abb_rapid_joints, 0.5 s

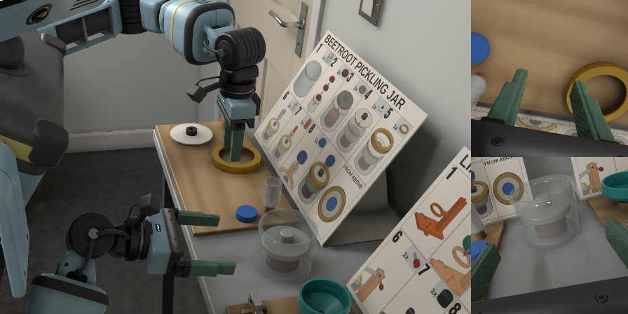R joints 32 9 -54 136 -54 -75 -135, 436 -65 67, 98 -1 -17, -2 -100 -1, 110. L joints 129 39 -94 101 -83 90 -117, 515 177 101, 0 0 -100, -1 100 0, 46. Torso joints 372. Base. Camera 228 -792 690, 25 82 -52, 97 -25 8
T_ROB_R: MoveAbsJ [31.5,9.4,-54.1,136.1,-54.0,-74.9,-134.9], vmax, fine, tool0;
T_ROB_R: g_MoveTo 110.0;
T_ROB_L: MoveAbsJ [128.8,38.5,-94.4,101.4,-82.8,89.8,-116.9], vmax, fine, tool0;
T_ROB_L: g_MoveTo 46.0;
Set_torso [371.9];
Set_base [0.0,0.0,0.0];

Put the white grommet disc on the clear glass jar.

T_ROB_R: MoveAbsJ [31.8,9.1,-54.1,136.5,-54.0,-75.2,-135.5], vmax, fine, tool0;
T_ROB_L: MoveAbsJ [128.8,56.1,-95.1,107.5,-84.5,90.8,-128.3], vmax, fine, tool0;
Set_torso [369.0];
Set_base [0.0,0.2,0.0];
